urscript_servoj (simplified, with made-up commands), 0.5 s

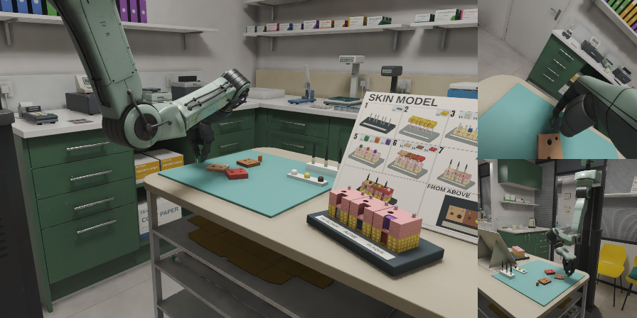R joints -2 11 97 40 -99 -74, 522 154 53, 1 5 -100, 7 100 5, 0, tips 19 43 148, 22 69 149, 8 53 84, -13 48 75. Torso joints 746. Base. Camera -218 -681 347, 71 65 -27, 67 -74 1
servoj([-0.0391, 0.1911, 1.6890, 0.7059, -1.7332, -1.2850])
rq_move(255)
set_thumb([0.019, 0.043, 0.148])
set_index([0.022, 0.069, 0.149])
set_middle([0.008, 0.053, 0.084])
set_ring([-0.013, 0.048, 0.075])
set_torso([0.746])
set_base([0.000, 0.000, 0.0000])

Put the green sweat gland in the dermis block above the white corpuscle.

servoj([0.1892, 0.0697, 1.9321, 0.7109, -1.7389, -1.1283])
set_thumb([0.021, 0.055, 0.144])
set_index([0.024, 0.058, 0.146])
set_middle([0.008, 0.053, 0.077])
set_ring([-0.013, 0.050, 0.069])
set_base([0.000, 0.000, 0.0002])
